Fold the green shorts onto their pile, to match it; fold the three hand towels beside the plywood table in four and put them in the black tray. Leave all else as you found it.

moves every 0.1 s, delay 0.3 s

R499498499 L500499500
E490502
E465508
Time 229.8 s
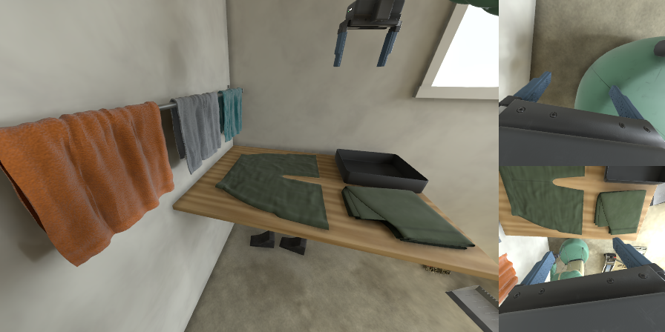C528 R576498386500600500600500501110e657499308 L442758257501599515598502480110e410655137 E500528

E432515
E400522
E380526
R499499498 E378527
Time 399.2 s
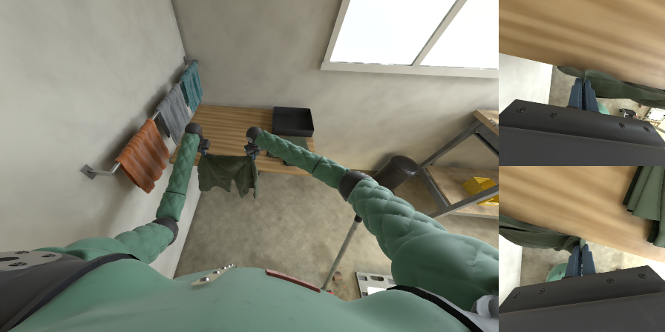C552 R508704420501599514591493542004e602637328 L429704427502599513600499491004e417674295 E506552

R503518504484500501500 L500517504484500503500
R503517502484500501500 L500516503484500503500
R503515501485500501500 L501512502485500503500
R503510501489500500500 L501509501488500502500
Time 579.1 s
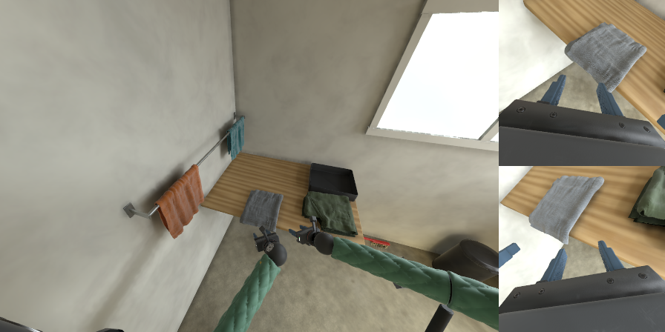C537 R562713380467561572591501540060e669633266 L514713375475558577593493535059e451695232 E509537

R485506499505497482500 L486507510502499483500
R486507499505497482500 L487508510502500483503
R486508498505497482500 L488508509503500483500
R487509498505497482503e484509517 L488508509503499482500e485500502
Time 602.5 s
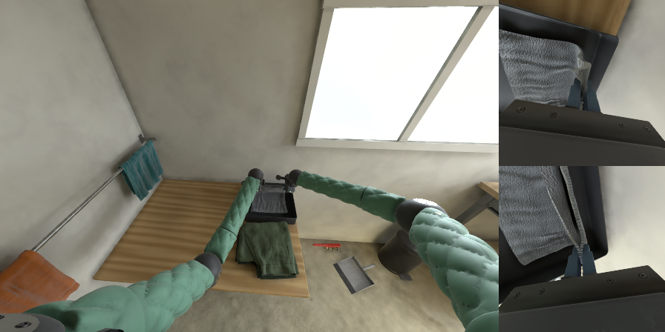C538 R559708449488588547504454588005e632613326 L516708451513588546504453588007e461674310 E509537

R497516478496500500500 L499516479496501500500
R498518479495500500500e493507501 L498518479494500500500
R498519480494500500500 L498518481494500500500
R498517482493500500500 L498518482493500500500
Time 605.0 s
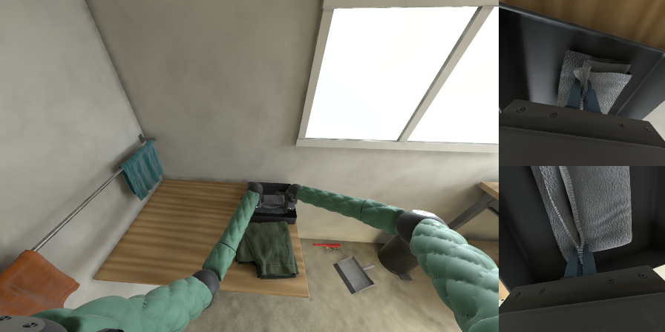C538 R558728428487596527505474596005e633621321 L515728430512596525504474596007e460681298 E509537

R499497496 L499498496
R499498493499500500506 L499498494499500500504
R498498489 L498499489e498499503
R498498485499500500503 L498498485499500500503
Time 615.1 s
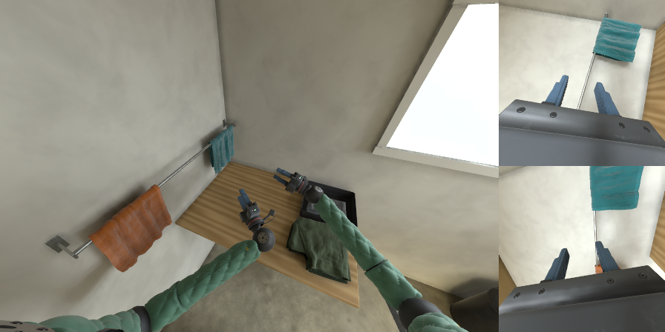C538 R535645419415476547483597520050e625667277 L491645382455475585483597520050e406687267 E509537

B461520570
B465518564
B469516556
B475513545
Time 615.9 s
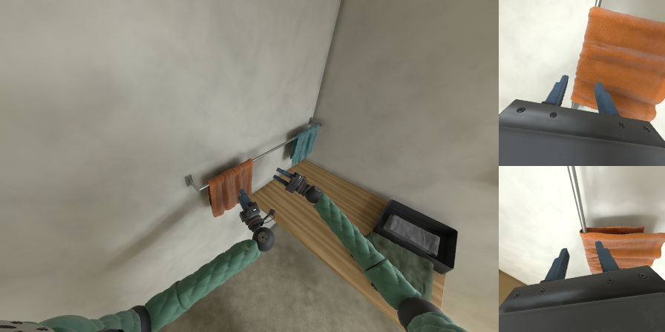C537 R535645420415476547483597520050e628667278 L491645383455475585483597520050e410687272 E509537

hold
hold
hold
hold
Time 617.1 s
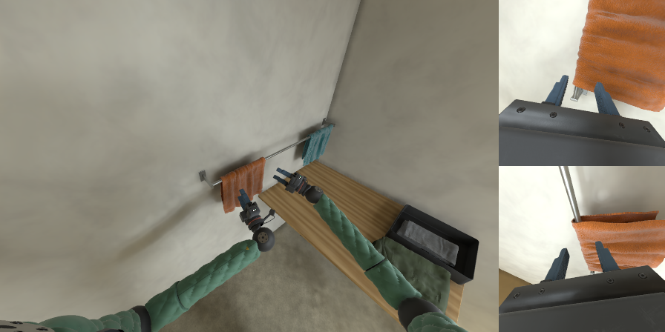C537 R535645420415475547483597520050e627667277 L491645382455475585483597520050e409687273 E509537

R481495509504500503500 L482491508495500496500
R482494510505500504500 L483491510495501496500
R483493512505500504500 L483492513496501496500
R484493514504501503500e460508516 L483494514496500497500e495496511
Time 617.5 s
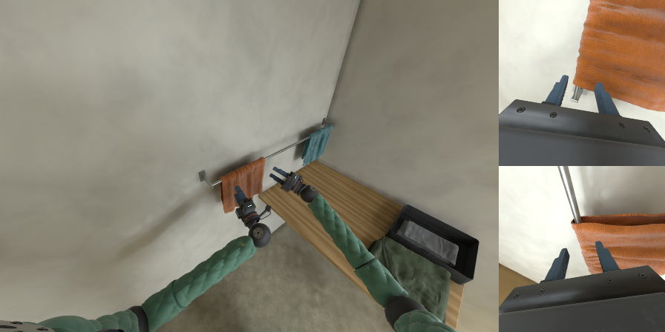C537 R529645423416470546479595525050e617671280 L485642385453481587488598515050e407687273 E509537

R485493514503501502500 L484495515497500498500e494495512
R485492514501500501500 L485495515499500499500e494495512
R489489513 L486495515e495495511
R490490512 L489496514e495495510
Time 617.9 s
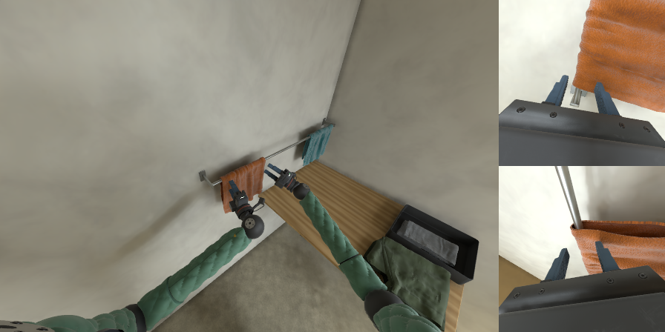C537 R523642428418463544475592530050e607674284 L479640390453489588492599509050e405685274 E509537

R492491509 L491497511e496495509
R493491507 L492498508
R496495503 L495499504
hold
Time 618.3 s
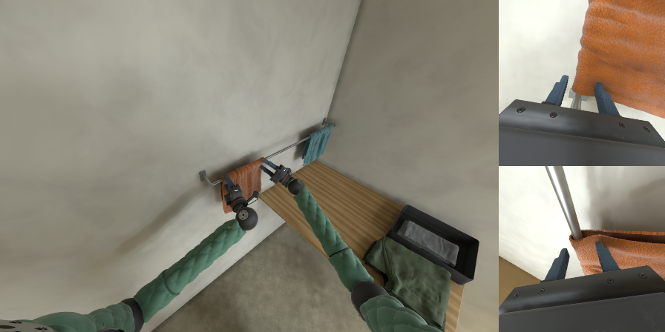C538 R517639434418462543474591531050e600672291 L472638397453490588493599508050e402683278 E509537

R501498499
R501498499
hold
hold
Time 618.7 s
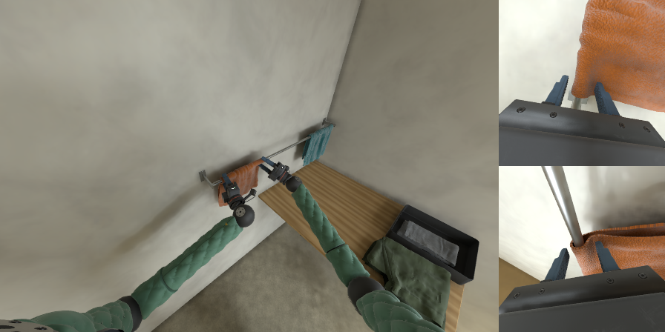C538 R515638436418462543474591531050e599671292 L470638399453490588493599508050e401683278 E509537

R501498499
L501499498
hold
hold
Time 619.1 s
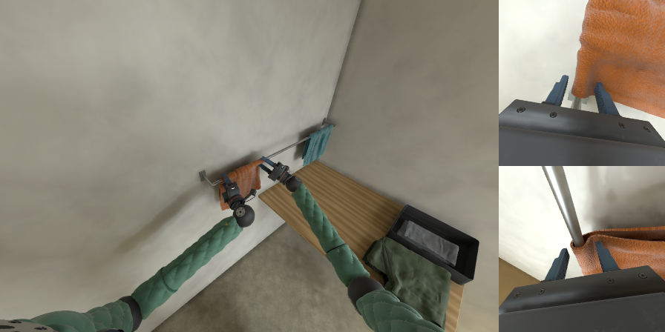C538 R515638436418462544474591531050e599671292 L470638399453490588493599508050e401683278 E509537

hold
hold
hold
hold
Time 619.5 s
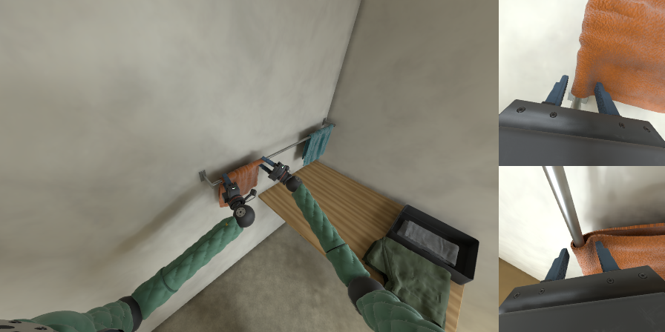C538 R515638436418462544474591531050e599671292 L471639399453490588493599508050e401683278 E509537

hold
hold
hold
hold
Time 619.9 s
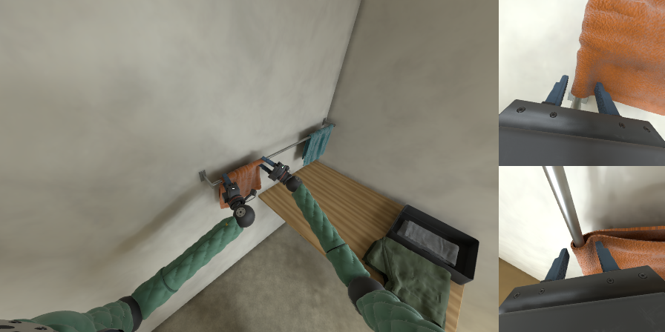C538 R515638436418462544474591531050e599671292 L471639399453490588493599508050e401683278 E509537

hold
hold
hold
hold
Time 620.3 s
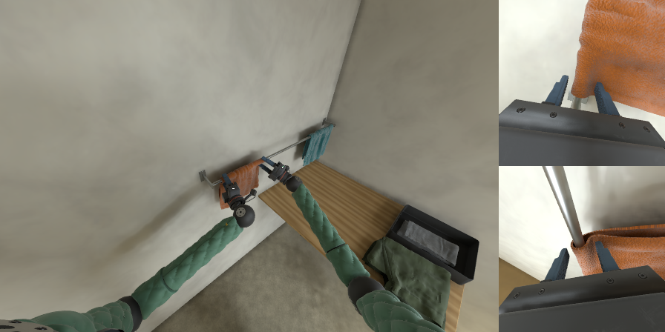C538 R515638436418462544474591531050e599671292 L471639399453490588493599508050e401683278 E509537

hold
hold
hold
hold
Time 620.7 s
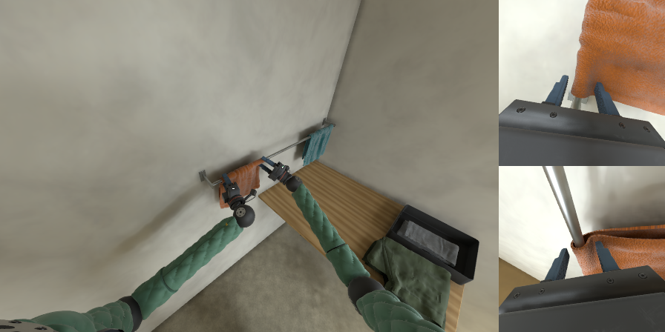C538 R515638436418462544474591531050e599671292 L471639399453490588493599508050e401683278 E509537

hold
hold
hold
hold
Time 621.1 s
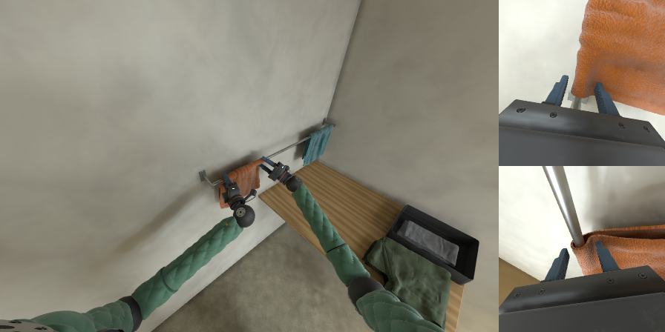C538 R515638436418462544474591531050e599671292 L471639399453490588493599508050e401683278 E509537

hold
hold
hold
hold
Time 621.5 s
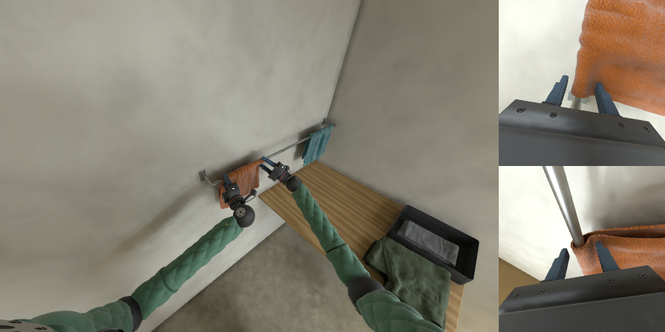C538 R515638436418462544474591531050e599671292 L471639399453490588493599508050e401683278 E509537

hold
R500498500500500500497 L500498500500500500497
R499498501 L499498501
hold
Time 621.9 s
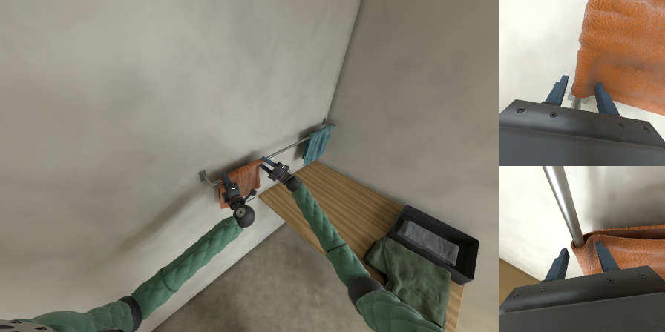C538 R515638436418462544474591531050e599671292 L471639399453490588493599508050e401683278 E509537

R499498500500500500497 L499498500500500500497
hold
R500498499500500500497 L500498499500500500497
hold
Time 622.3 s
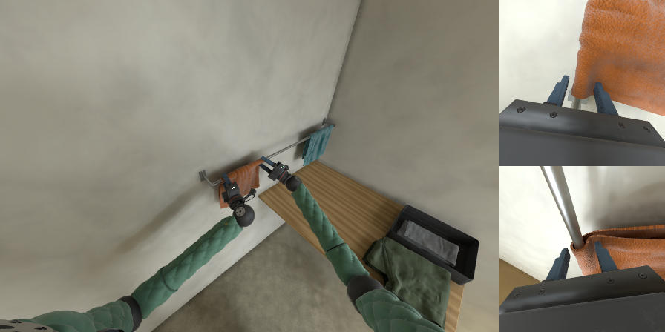C538 R515638437418462544474591531044e599671293 L470639400453490588493599508044e401682278 E509537

R501498498501500500497 L501499498500500500497
hold
R500498498500500500497 L500498499501500500497
L500498499
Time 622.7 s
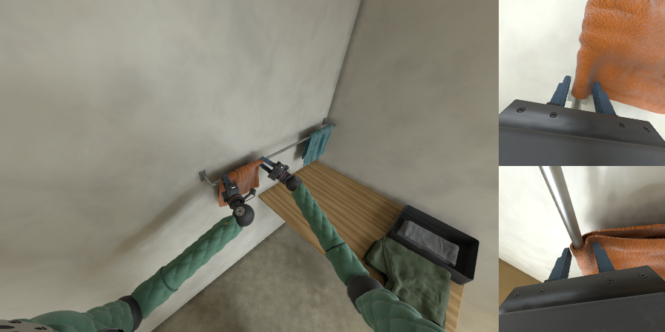C538 R515638437418462544474592531038e599671293 L470638400453490588494600508038e401682278 E509537

R500498499500500500497 L500498499500500500497
hold
R501498499500500500497 L501498498500500500497
hold
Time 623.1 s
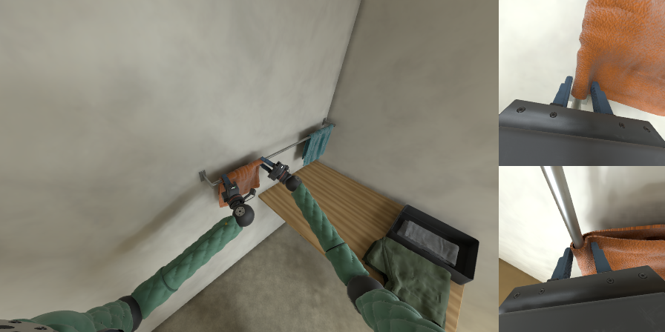C538 R515637436418462543474591531035e599671293 L470638400453490588494599508035e401682278 E509537

R501498498500500500497 L501499499500500500497
hold
R500499499500500500497 L500499499500500500497
hold
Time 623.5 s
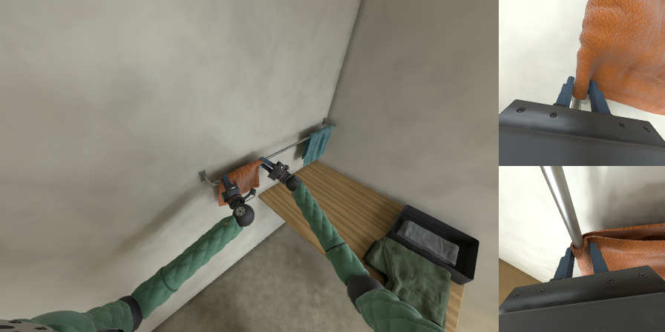C538 R515637437418462543474592531027e599671293 L470638400453490588494599508027e401683278 E509537

R500498499501500500497 L500499498500500500497
hold
R501498499500500500497 L500499499500500500497
hold
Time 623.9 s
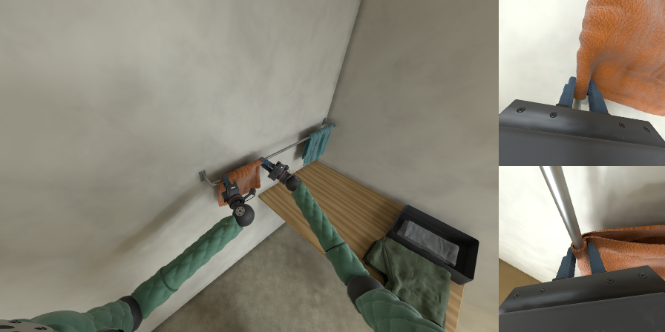C538 R515638437418462543474592531024e599671293 L470638400453490588494600508024e401683278 E509537

hold
hold
hold
hold
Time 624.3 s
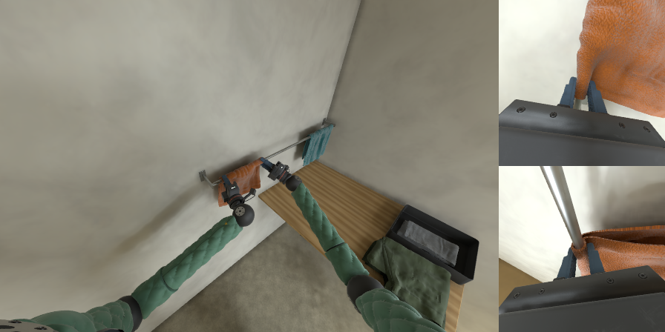C538 R515638437418462543474592531021e599671293 L470638400453490588494599508022e401683278 E509537

hold
hold
hold
R502499497 L501499497
R503500496 L503500496
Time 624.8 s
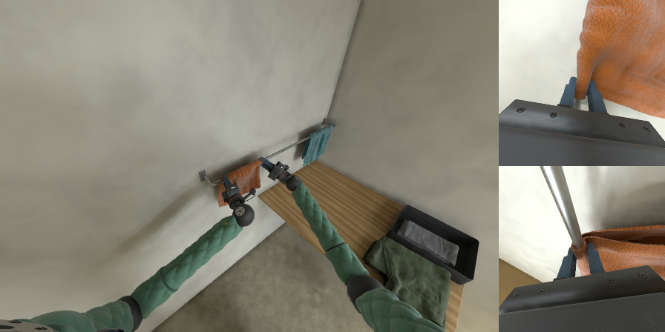C538 R515638437418462543474592531021e599671293 L470638400453490588494599508022e401683278 E509537

R504500495 L504500494
R504501493 L505500493
R505502493 L505500493
R505502494 L505500493
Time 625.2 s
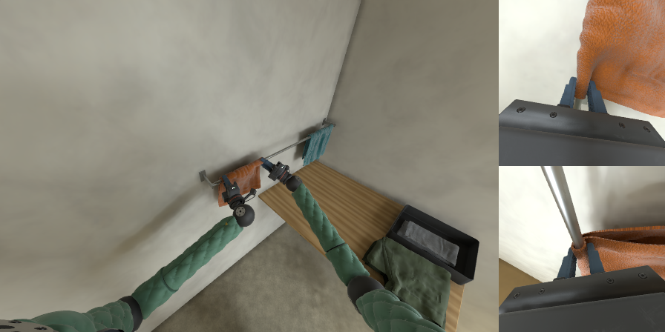C538 R516638436418462543474592531021e600671292 L471638399453490588494599508022e402683278 E509537

R505501494 L505500494
R504501495 L504500495500500501497
R503500495500500501497 L503500496
R503500495 L503499496
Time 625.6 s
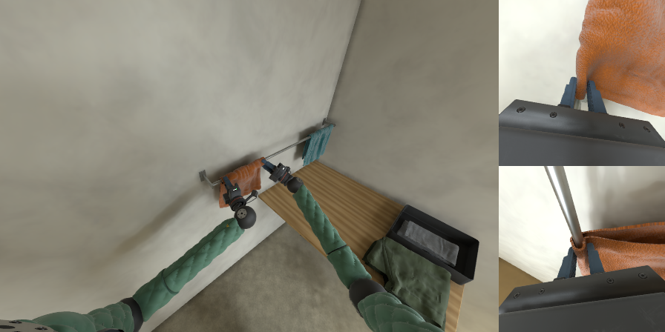C538 R517639435418462543474592531021e600672291 L472639397453490588494599508020e402683277 E509537

R502500495 L503499495500500499497
R503500495500500500497 L503499495
R503500495 L503498495500500500497
R504500495500500500497 L504498494
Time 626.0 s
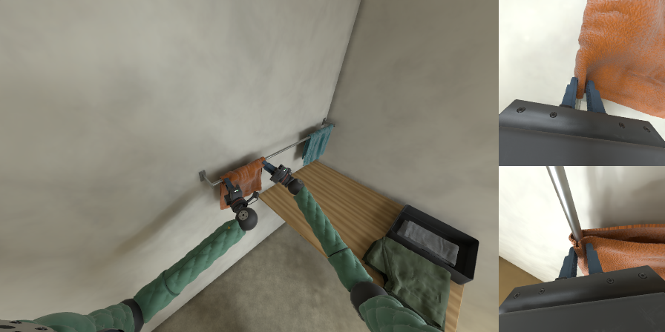C538 R518640433419462544474591531018e601673289 L474639396453490588493599508016e403684276 E509537

R504500494 L505498493500500500497
R505499493501500500497 L505497493
R505498493 L506495492
R505498493500500500497 L506495492
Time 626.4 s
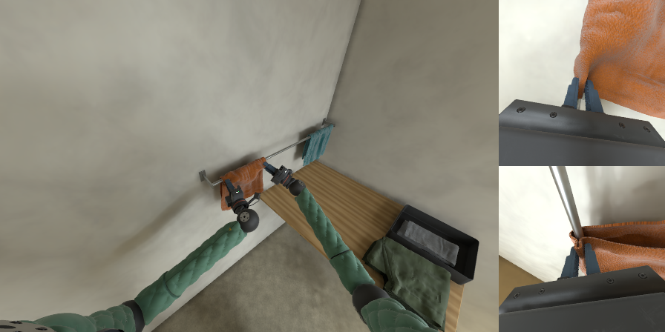C538 R519640431419462544474591531013e602673287 L475639394453490588493599508013e404684276 E509537

R503498494
L501498497
hold
hold
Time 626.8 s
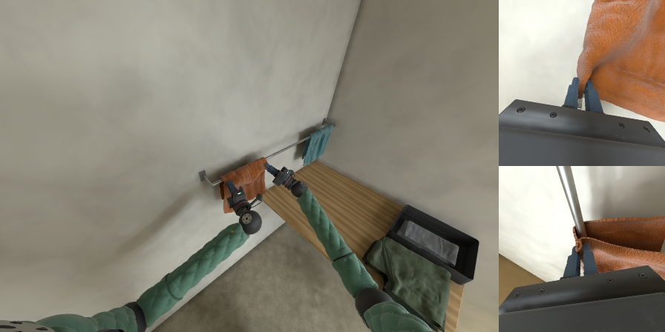C538 R521640429419462544474591531007e603674285 L477638392453490588494600508013e405685275 E509537

hold
hold
hold
hold
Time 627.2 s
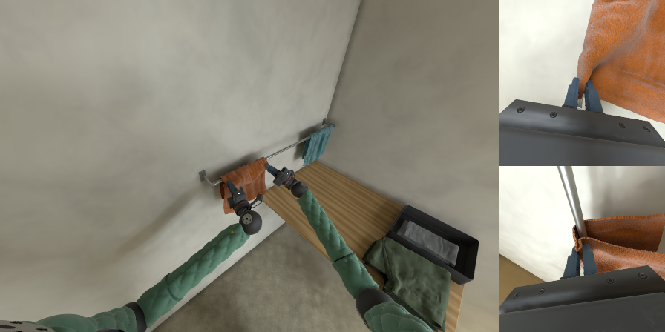C538 R521640429419462544474591531007e603674284 L477638391453490588494600508013e406685275 E509537

hold
hold
hold
hold
